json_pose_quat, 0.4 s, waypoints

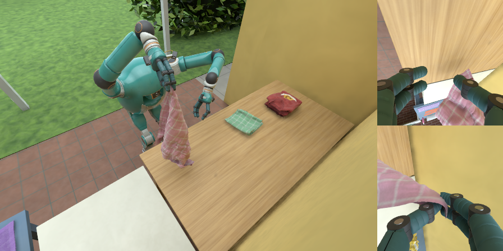R 643 -170 1370, 85 -16 -50, 50 0 86, 0, tips 0 -6 146, 12 5 148, -12 8 148. L 549 95 971, 29 -58 -76, 94 4 33, 37, tips 0 28 146, 12 -26 147, -12 -26 147. Base. Camera 1075 -445 1763, -49 42 -76, 63 77 2
{"right": {"position": [0.643, -0.170, 1.370], "rotation": [0.402, 0.640, 0.582, 0.301], "gripper": 0.000, "thumb": [0.000, -0.006, 0.146], "index": [0.012, 0.005, 0.148], "middle": [-0.012, 0.008, 0.148]}, "left": {"position": [0.549, 0.095, 0.971], "rotation": [0.330, 0.685, 0.642, -0.098], "gripper": 0.037, "thumb": [0.000, 0.028, 0.146], "index": [0.012, -0.026, 0.147], "middle": [-0.012, -0.026, 0.147]}, "base": [0.000, 0.000, 0.000]}

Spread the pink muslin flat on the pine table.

{"right": {"position": [0.643, -0.170, 1.371], "thumb": [0.000, 0.017, 0.134], "index": [0.012, -0.013, 0.139], "middle": [-0.012, -0.012, 0.139]}, "left": {"middle": [-0.012, -0.027, 0.147]}}
